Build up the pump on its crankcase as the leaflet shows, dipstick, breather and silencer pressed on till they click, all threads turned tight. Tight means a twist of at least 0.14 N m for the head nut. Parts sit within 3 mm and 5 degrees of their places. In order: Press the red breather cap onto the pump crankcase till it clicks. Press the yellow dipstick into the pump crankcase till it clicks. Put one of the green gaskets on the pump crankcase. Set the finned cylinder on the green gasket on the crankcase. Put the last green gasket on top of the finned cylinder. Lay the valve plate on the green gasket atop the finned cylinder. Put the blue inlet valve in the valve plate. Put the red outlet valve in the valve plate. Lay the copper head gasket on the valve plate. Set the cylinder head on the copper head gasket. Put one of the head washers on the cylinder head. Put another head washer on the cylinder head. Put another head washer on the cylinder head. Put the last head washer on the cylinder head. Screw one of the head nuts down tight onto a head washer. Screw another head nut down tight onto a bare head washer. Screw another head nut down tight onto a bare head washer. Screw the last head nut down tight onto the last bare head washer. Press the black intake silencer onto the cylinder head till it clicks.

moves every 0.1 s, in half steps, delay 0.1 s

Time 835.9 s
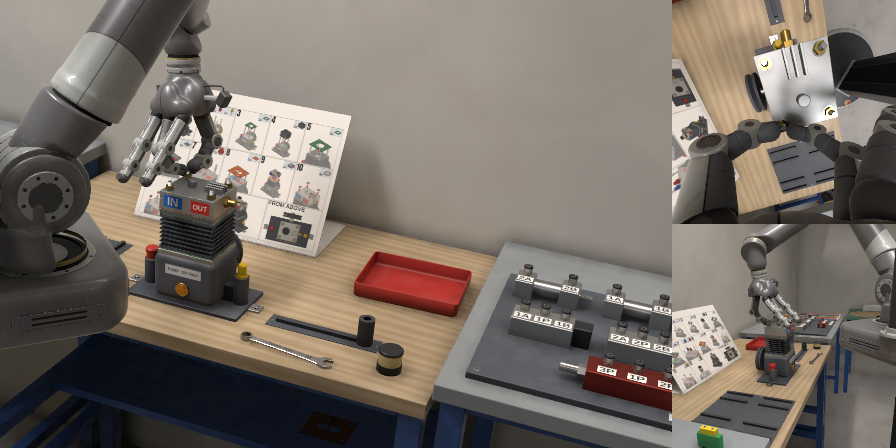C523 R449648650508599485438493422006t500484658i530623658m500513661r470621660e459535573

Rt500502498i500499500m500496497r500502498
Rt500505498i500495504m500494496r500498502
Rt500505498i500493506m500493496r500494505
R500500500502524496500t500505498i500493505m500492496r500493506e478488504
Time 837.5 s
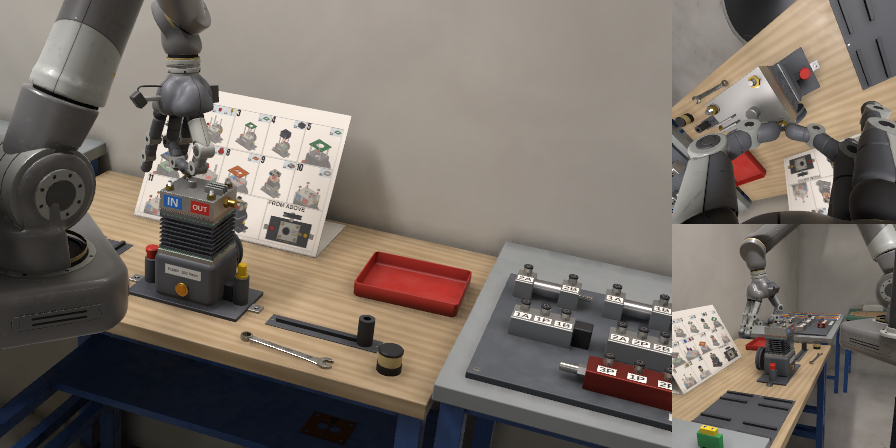C523 R449648650509599486459517590005t500483659i530607670m500512660r470601674e440527576

R500500500509598485500i500494503
R500500500509596485500
R500500500509598485500
R500500498509598485500i500496502
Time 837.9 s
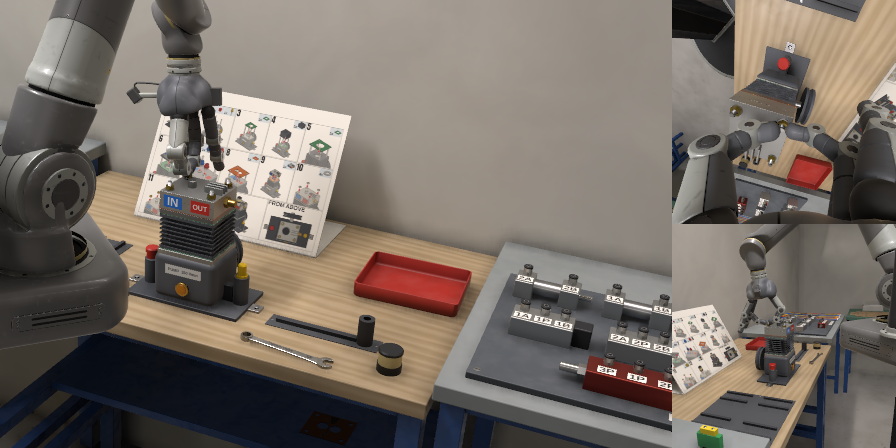C523 R449648650509599485533511594005t500483658i530601674m500512660r470601674e436527577

R500500500509598485500i500495502
R500500500509598485500
R500500500509598485500
R500500500509596485500i500498501
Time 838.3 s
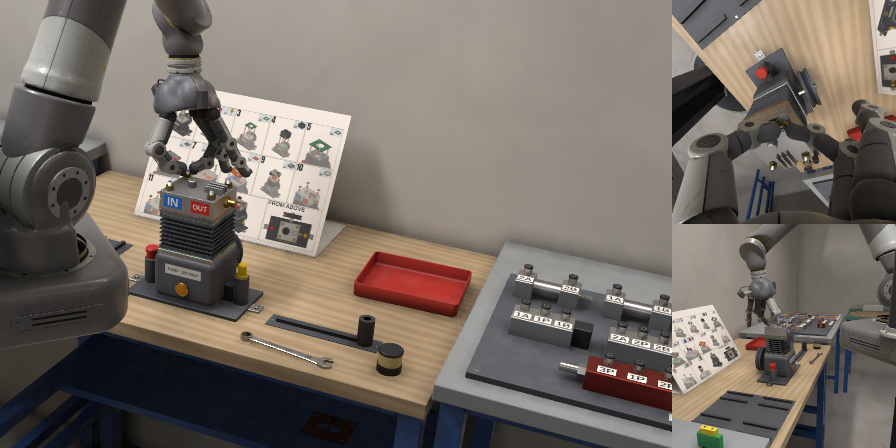C523 R449648650509598485589499546005t500484658i530596676m500512661r470601674e433526578

R500500500509596485500
R500500500505572489500
R500500500502532496500
hold
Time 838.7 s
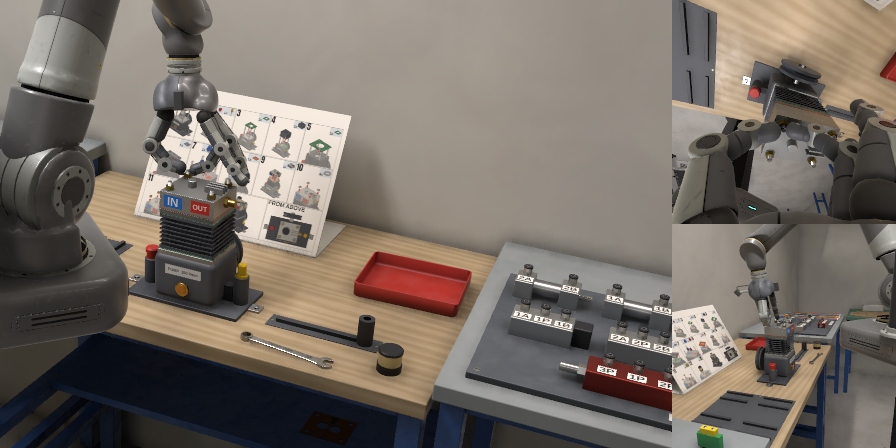C523 R449648650508598485599490488005t500484658i530595676m500513661r470601674e431526578

hold
R500500500500498500500t500503498m500494496r500505497
R500500500500490502500t500501500m500498499r500502499
R500500500497456506500t500499500m500501500r500500501
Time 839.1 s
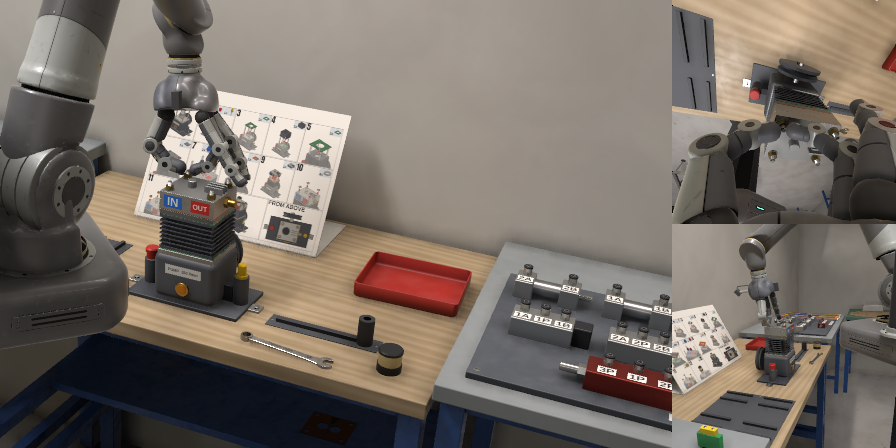C523 R449648650508598485599490488005t500484657i530595676m500513661r470602674e431526578

R500500500493420511500t500497500m500502500
R500502502491404515500t500496500m500504500
R500502500491402515500t500498500i500502499m500504500r500502499
R500500500493402515500i500516492m500503499r500512493
